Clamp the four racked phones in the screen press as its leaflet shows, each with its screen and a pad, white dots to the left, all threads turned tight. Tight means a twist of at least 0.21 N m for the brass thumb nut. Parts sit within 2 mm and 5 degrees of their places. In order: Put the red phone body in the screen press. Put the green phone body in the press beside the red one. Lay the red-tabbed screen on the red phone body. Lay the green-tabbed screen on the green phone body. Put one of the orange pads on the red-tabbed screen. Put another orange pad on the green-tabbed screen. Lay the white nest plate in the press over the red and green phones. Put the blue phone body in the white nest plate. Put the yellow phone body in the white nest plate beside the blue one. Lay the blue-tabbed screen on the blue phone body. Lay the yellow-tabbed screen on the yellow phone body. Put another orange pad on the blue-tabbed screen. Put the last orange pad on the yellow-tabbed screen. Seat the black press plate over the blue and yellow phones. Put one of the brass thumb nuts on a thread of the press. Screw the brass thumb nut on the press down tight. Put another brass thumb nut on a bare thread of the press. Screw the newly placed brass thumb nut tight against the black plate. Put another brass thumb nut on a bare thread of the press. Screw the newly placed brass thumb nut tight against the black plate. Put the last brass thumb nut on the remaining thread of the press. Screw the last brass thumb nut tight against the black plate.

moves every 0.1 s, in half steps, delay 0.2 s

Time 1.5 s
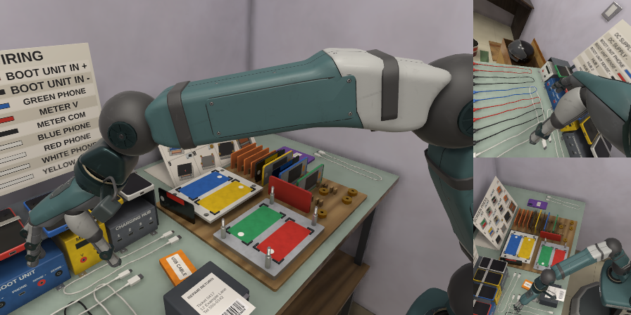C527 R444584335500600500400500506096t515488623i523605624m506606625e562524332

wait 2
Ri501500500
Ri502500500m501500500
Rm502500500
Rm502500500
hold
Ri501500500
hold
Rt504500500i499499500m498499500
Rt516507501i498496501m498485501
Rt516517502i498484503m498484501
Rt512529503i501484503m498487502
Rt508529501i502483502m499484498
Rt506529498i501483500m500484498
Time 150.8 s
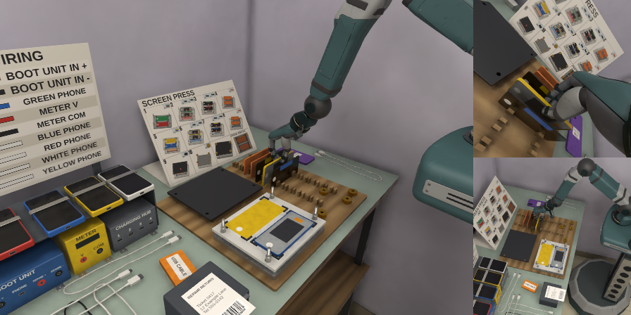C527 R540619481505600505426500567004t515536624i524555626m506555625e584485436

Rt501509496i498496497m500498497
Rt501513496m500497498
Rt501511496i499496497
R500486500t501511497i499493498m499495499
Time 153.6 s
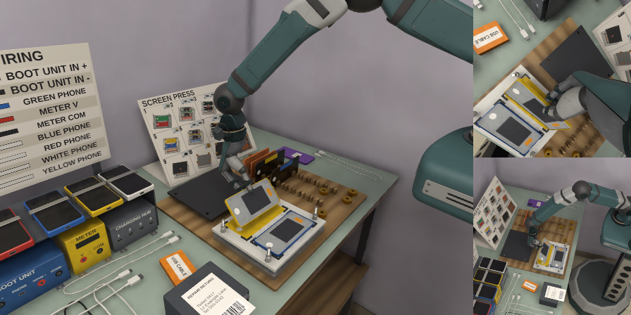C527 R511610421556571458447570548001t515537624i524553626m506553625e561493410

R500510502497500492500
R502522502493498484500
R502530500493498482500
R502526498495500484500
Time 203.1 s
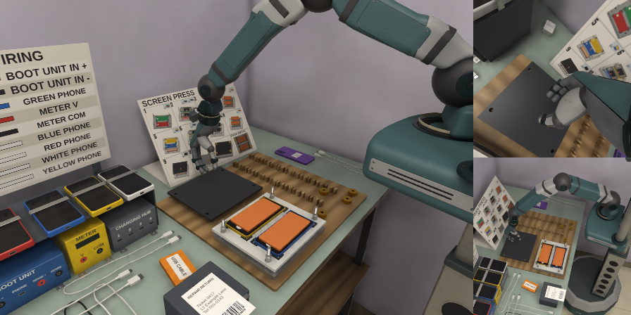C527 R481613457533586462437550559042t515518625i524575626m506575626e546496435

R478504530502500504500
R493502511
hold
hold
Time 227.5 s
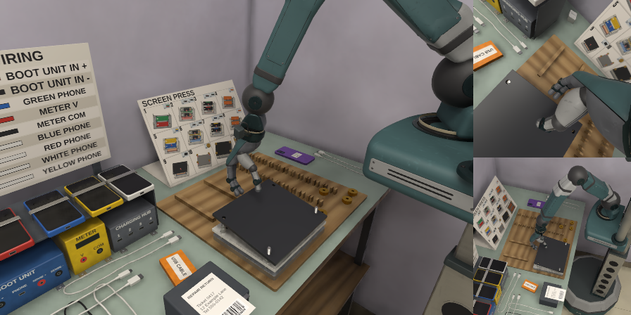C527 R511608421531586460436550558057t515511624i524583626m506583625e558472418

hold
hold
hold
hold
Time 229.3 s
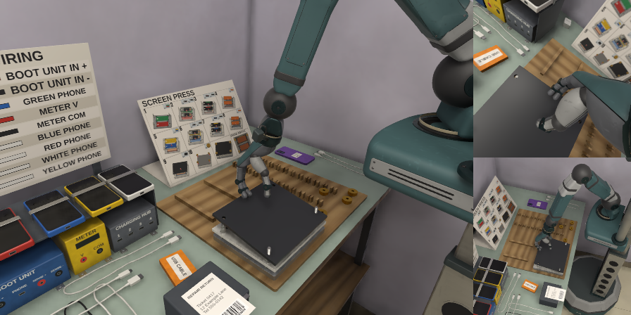C527 R516610417519590461433541561055t515511624i524581625m507580624e560470416

Ri500507500m500509502
R506516494i500509500m500512502
R505502492i500510500m499514503
R505486492i500511500m499515503
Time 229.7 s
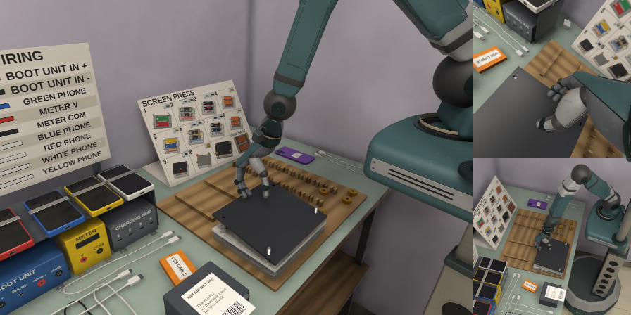C527 R516611417518590461432540561051t515511624i524577625m507576623e559471416

R502472494i500510501m499514503
R500466496i500502500m499510501
R500476496i500496500m500499499
Ri500495500m501493499
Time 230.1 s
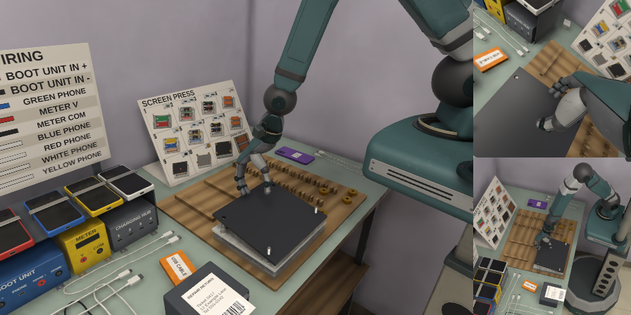C527 R516607417520590460433542561064t515511624i524589625m506591627e562468415

Rm501492499
Ri500498500
hold
B493500500
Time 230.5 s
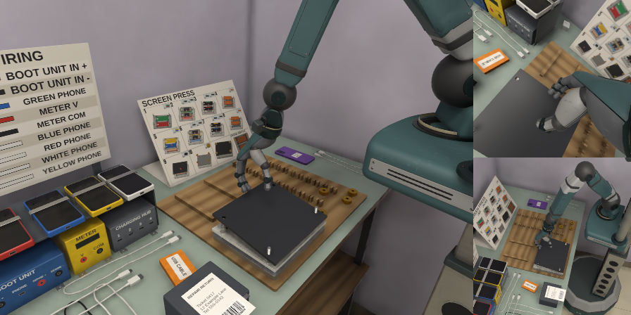C527 R516605416520589460433542561059t515511624i524584625m507585625e564466415

B480500500
B465500501
B452500501
B443500501
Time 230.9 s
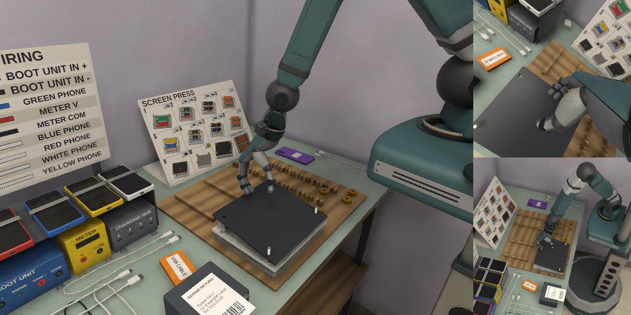C527 R519605413521589460433543561058t515511624i524583625m507584625e566466412

B438500501
B437500501
B439500501
B446500501
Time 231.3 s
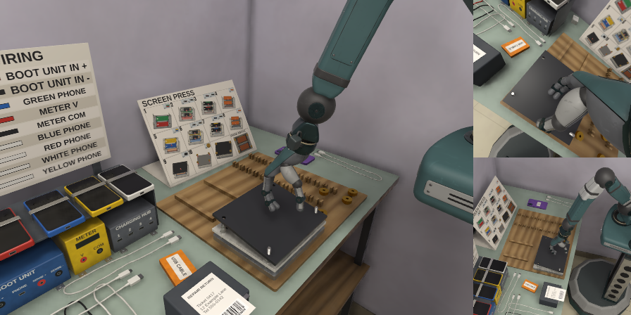C527 R534605394520589460433542561058t515511624i524583625m507584625e580466395

B456500501
B469500500
B483500500
hold
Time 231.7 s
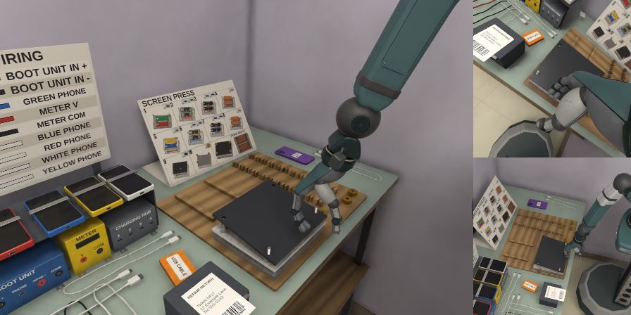C527 R548605377520590461433542561058t515511624i524583625m507584625e595466377

hold
hold
hold
R500500500500496500500t500501500i500498500m500499500
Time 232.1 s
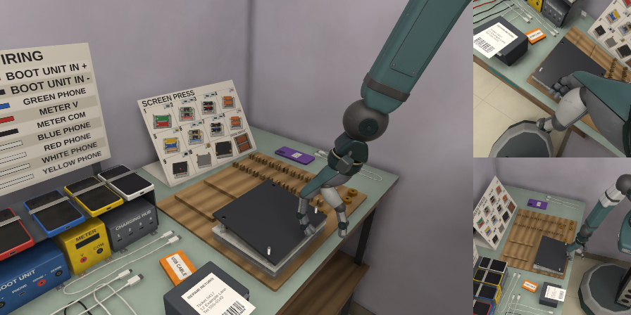C527 R549605375521589460433542561058t515511624i524583625m507584625e597466373

R496502504506478498500t500505500i500495500m500495500
R492502507510456493500i500495500
R490502507513436491500t500505500i500496500m500495500
R490504507515426491500m500498500
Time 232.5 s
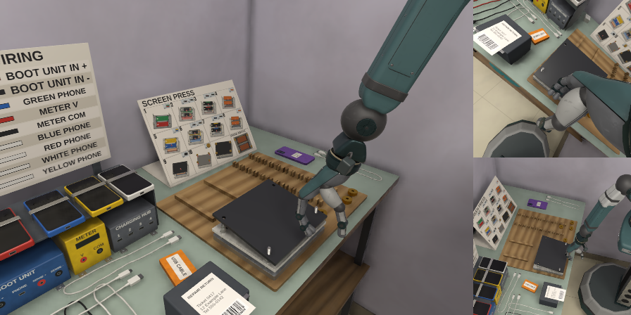C527 R549605376525590465427542554052t515513624i524580625m507581625e597467374

R490506507513422491500t501510499i499495500m500495499
R490506507513420489500t500502500i500499500m500498500
R491504509513420489500t500498500m499500500
R493504509511420491500m500502500
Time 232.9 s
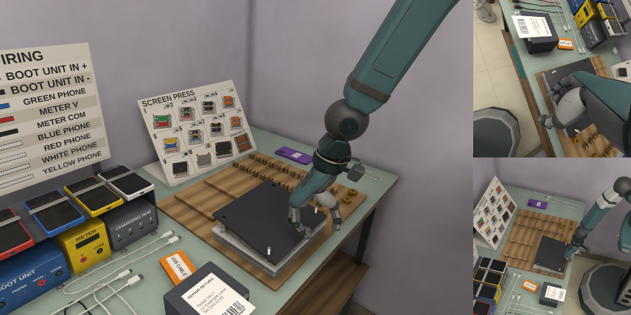C527 R548606378543590493411544515040t515520624i523575625m507576625e594469374

R495506508511420491500m500501500
R497506508509418491500
R497506508509418491500
R499506508507420491500
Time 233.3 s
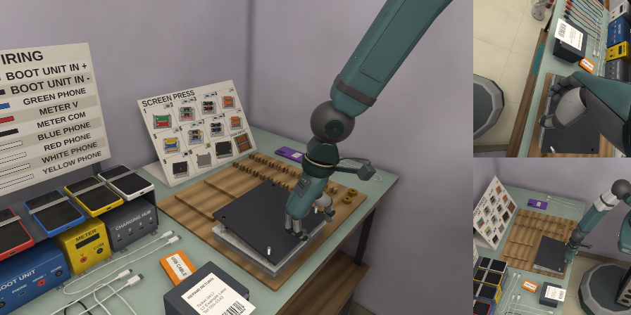C527 R546607381543586527420550468045t515517624i524577625m506577625e591472373

R499506510507420491500
R499504512505420492500
R499504512505422492500
R501506512503422492500
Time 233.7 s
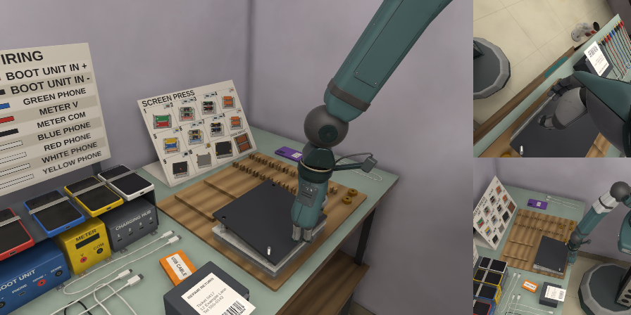C527 R545608384525582552453557433045t515516624i524577625m506577625e589473372

R501506514504422494500
R499504516502424494500
R499504516501426492500
R499504518499426492500
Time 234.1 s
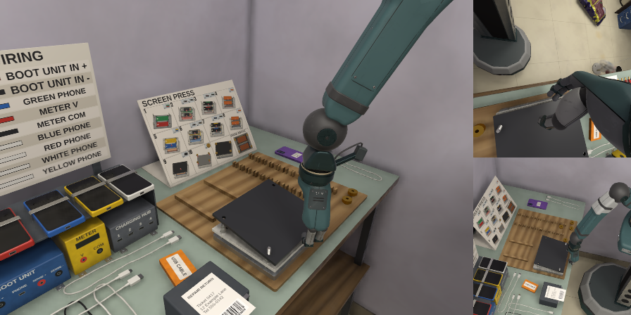C527 R544609387496579561498561421045t515516624i524577625m506577625e588474372

R499504518499426492500
R499504518498430494500
R499504516498440494500
R499502512498454496500
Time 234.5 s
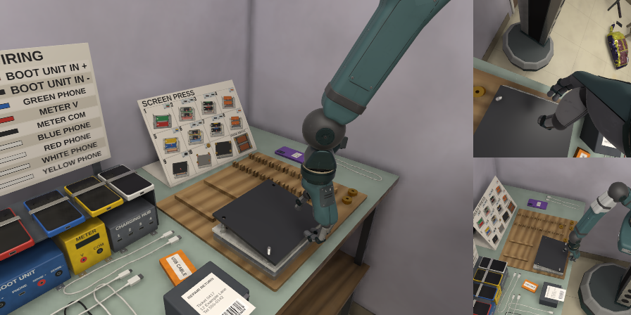C527 R543610391471581551542559431045t515516624i524577625m506577625e588475374

R500502506498474498500
hold
R500500500
hold
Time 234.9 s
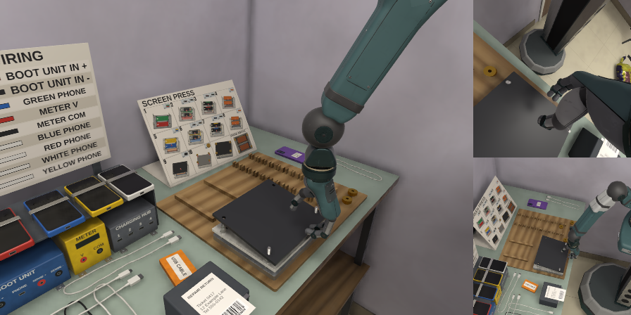C527 R542611392459582540561557445045t515516624i524577625m506577625e588475375

R500502500
R500522500
R500542500
R498550500
R498544502
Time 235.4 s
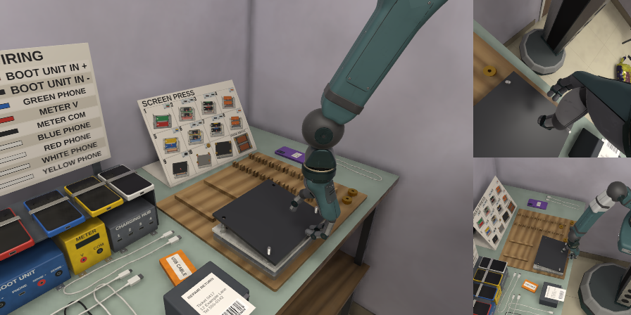C527 R542612392460582541561557445045t515516624i524577625m506577625e586477376

R496526504
R492508507
R492496507
R496494506
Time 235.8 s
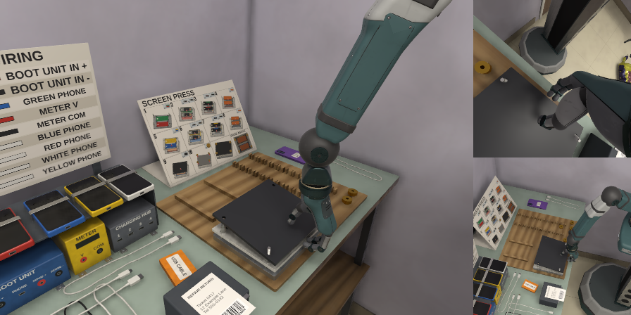C527 R541621393460582541561557445045t515516624i524577625m506577625e582483377

R496490504
R496488504
R496488504
R496488502i500497500m500496499
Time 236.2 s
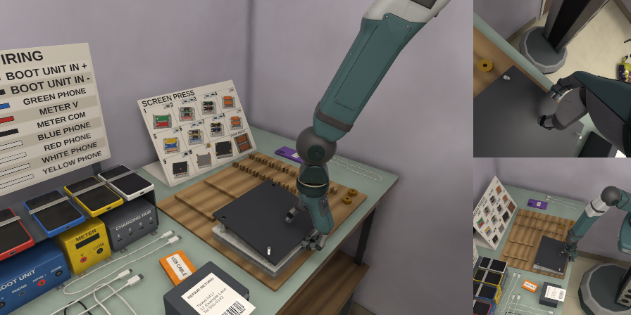C527 R540620394460582541561557445047t515516624i524579625m506579626e582483377

R496490502i499495500
R498494502m500494499
R500504502i499494500
R500510500m500494499
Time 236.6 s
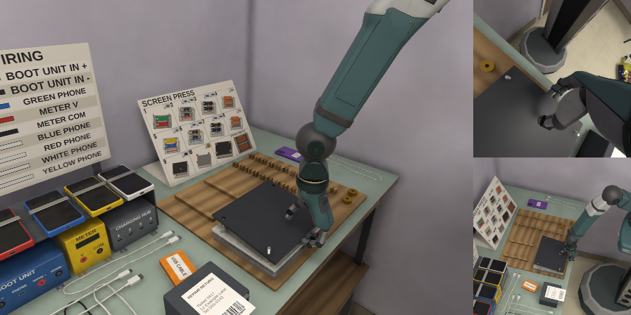C527 R540618394460582541561557445048t515516624i524580626m506580625e583481377

R504508496i500494499m500494499
R508500493
R506478494m500497500
R504454496i500499500m500500501
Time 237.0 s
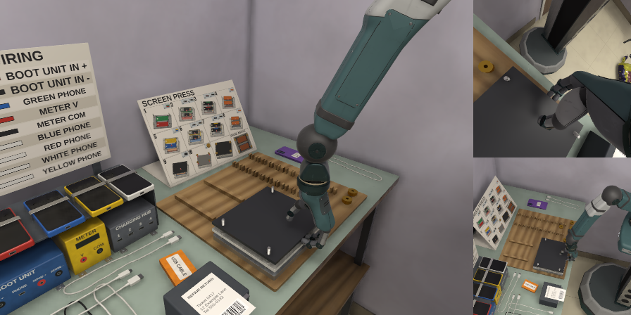C527 R541619393460582541561557445044t515516624i524576625m506576625e582482377

R504440498i500503501m500503501
R502444500500502500500
R500464500i500503500
Rm500501500
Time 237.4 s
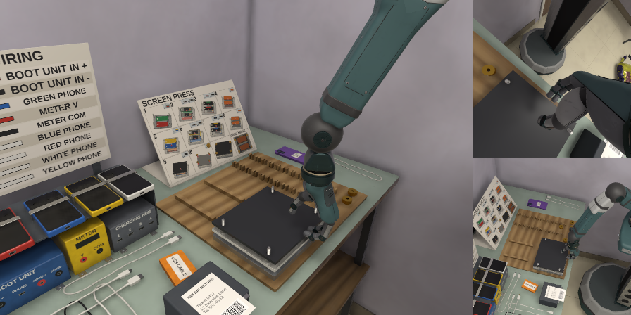C527 R542611392459582541560557445043t515516624i524574625m506574625e587476376

hold
hold
R502464504500510502500t500503500i500499500m500498499
R507434510502526506500t501509500i500496500m500495499
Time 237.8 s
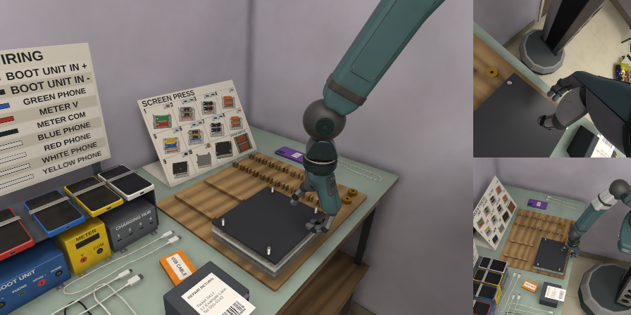C527 R542607392460582541560558444045t515516624i524577625m506576626e590473375

R513448519503550512500t500503500i500499500m500498500
R518486527503570518500t500509499i500495500m500495500
R516510533501582520500t499497500i500500501m500501500
R516516535500586522500i500501500m500502500
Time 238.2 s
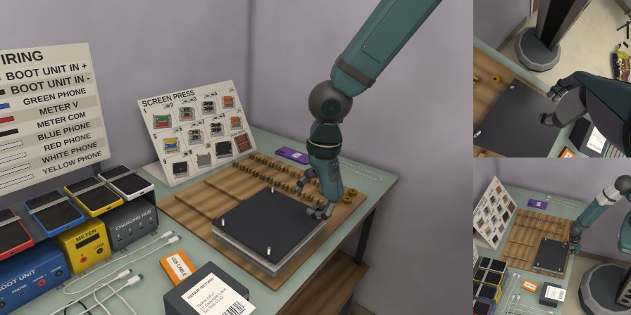C527 R544598395464580549546561435037t516522624i524574625m506573625e596467375

R518518535496588522500i500501500
R518518535494588522500
R517518537492588525500
R519518539490588525500
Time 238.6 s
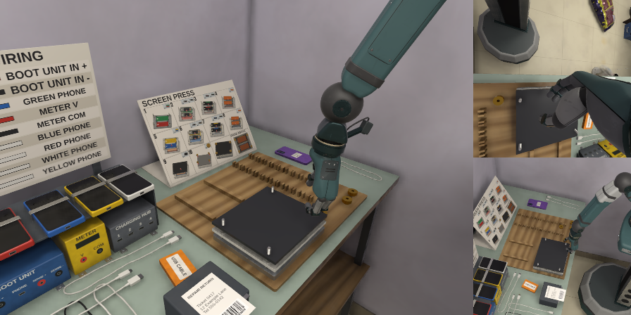C527 R548601402488576564492563423039t515520624i524574625m506574625e598467378

R521516541488588527500
R521516541488588529500
R521516541486588531500
R523516543484586531500
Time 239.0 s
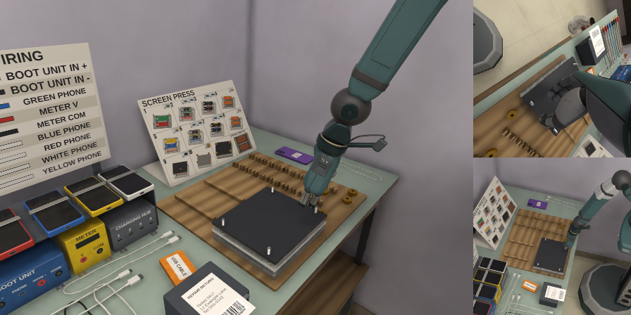C527 R553605410514581557436552443040t515519624i524574625m506574625e598468384

R523516543482586533500
R525516544480586535500
R527516544481586537500
R529520544481582537500
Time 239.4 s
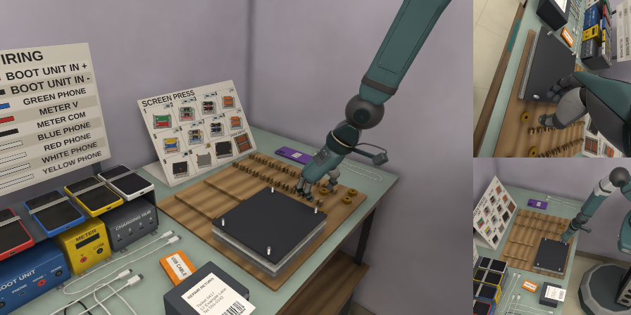C527 R557608418524591534405529490040t515519624i524574625m506575625e600469390

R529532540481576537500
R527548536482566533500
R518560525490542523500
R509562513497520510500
